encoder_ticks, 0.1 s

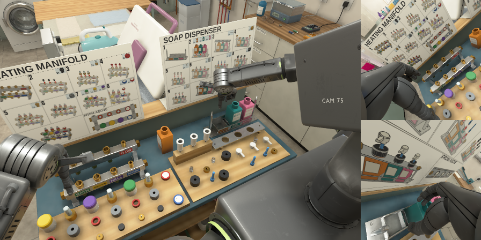R joints 100 34 -123 83 65 -75 113, 617 -265 164, 0 0 -100, 57 -82 0, 45, tips 12 11 105, 20 68 105, 6 68 106, -8 34 56, -18 33 50. L joints 131 96 -111 134 78 -79 40, 401 347 332, 0 0 -100, -100 0 0, 81, tips 13 10 103, 18 -89 104, 3 -90 105, -11 -90 102, -24 -88 86. Torso joints 829. Base. Camera 17 250 794, 64 -33 -69, -45 -89 1
3188,2430,654,2997,2783,1190,3334,45,12,11,105,20,68,105,6,68,106,-8,34,56,-18,33,50,3540,3140,789,3576,2935,1154,2498,81,13,10,103,18,-89,104,3,-90,105,-11,-90,102,-24,-88,86,829,0,0,2048

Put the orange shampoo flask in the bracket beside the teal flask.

3192,2320,632,2972,2829,1180,3391,45,12,11,105,20,67,105,6,68,106,-8,34,56,-18,33,50,3540,3141,788,3576,2934,1155,2498,81,13,10,103,18,-89,104,3,-90,105,-11,-90,102,-24,-88,86,829,0,0,2048
